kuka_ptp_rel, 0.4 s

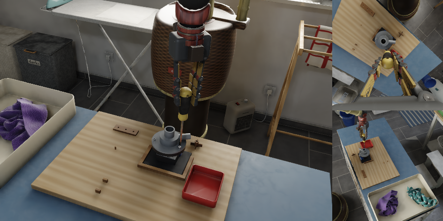R joints -20 20 31 78 1 51 -27, 624 214 292, 0 1 -100, -73 69 1, 31. Torso joints 414. Camera 1292 459 759, -74 -33 -59, -44 90 4

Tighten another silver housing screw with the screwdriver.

PTP_REL {A1 -0.34, A2 0.11, A3 -0.12, A4 0.00, A5 -0.36, A6 0.53, A7 -51.05}
GRIP(0.0)
